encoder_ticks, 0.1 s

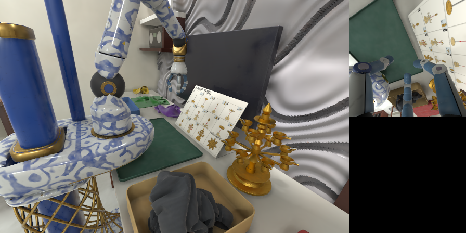R joints 6 13 31 112 -8 56 85, 425 142 1054, 0 0 -100, 56 -83 0, 43, tips 0 -43 147, 20 12 147, -20 11 147. Torso joints 574. Base. Camera -2 -592 1255, 45 80 -39, 88 -48 4
2117,2199,2401,3328,1954,2689,3012,43,0,-43,147,20,12,147,-20,11,147,574,0,0,2048

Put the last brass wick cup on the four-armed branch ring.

2074,2246,2461,3320,1910,2666,3033,43,0,-44,147,19,12,147,-20,12,147,573,0,0,2048
